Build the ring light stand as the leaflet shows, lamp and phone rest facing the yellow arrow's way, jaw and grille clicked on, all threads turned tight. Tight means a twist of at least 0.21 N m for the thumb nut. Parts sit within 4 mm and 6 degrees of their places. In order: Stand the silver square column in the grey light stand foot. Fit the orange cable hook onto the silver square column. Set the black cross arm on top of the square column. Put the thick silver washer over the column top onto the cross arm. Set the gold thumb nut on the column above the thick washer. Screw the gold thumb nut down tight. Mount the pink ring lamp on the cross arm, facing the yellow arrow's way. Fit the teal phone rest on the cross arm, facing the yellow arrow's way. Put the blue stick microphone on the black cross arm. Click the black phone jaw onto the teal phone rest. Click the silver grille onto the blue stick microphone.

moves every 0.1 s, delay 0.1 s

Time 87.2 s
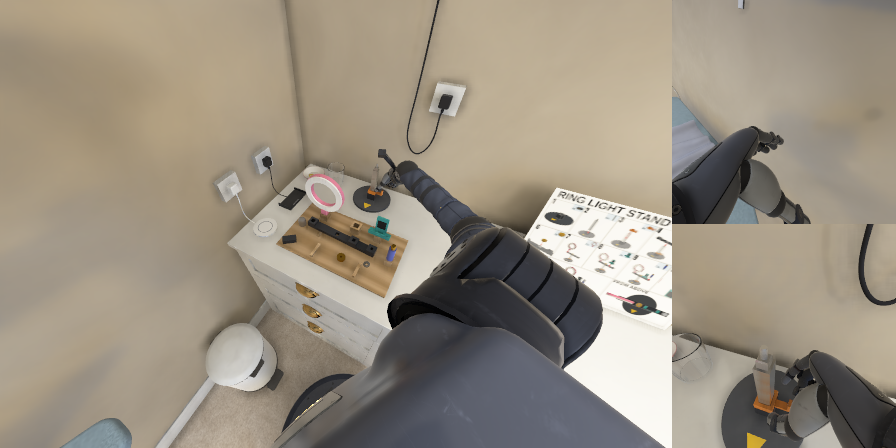C550 R549652436455587520551507586028t515517625i515577626m507543574r490540566l479539559e581600327 L346569220465561571589500545096t515512623i521394624m504394625r487393622l472396602e421540125 E458549

R500497498500500499500
hold
R500500500
hold
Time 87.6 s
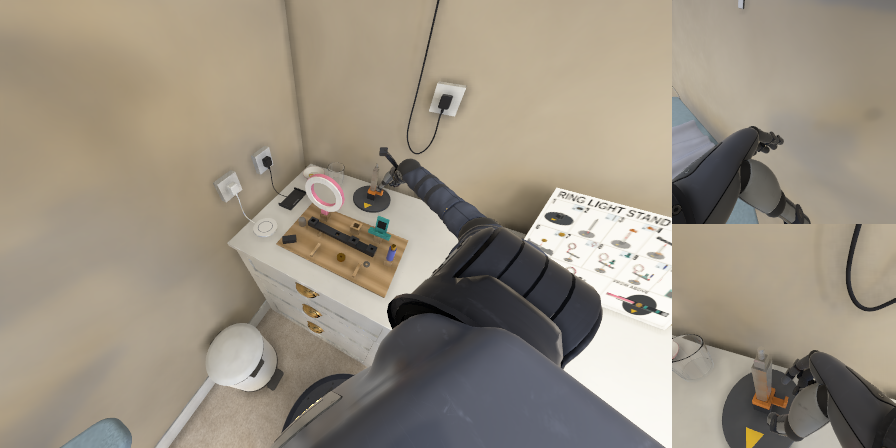C550 R549650434455587520551507586028t515517625i515577626m507543574r490540566l479539559e583600326 L346569220465561571589500545096t515512623i521394624m504394625r487393622l472396602e421540125 E458549

Rt500499500i500501500m500500501
Rt500493501i501509501m499501512
Rt500483501i504519501m498515535
Rt500476499i506521500m499537546
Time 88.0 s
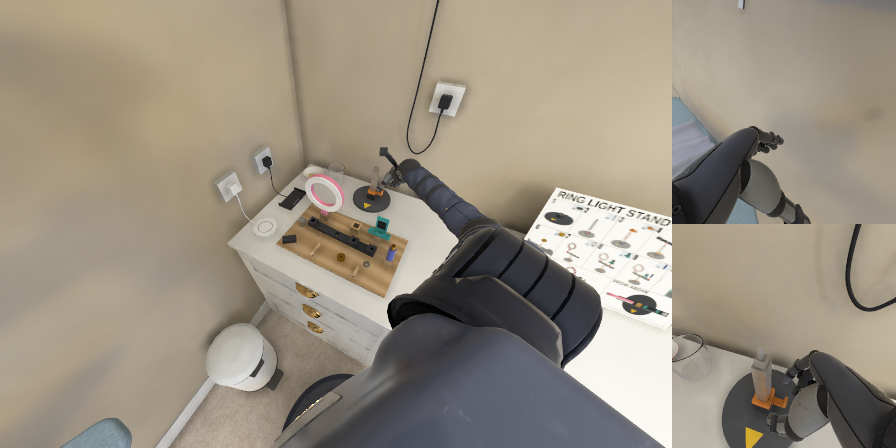C550 R549650434455587520551507586031t515515625i516579626m506543577r490540566l479539559e583600326 L346569220465561571589500545096t515512623i521394624m504394625r487393622l472396602e421540125 E458549

Rt501478498i506519498m501557536
Ri505511498m502546516
Rm501528502
hold
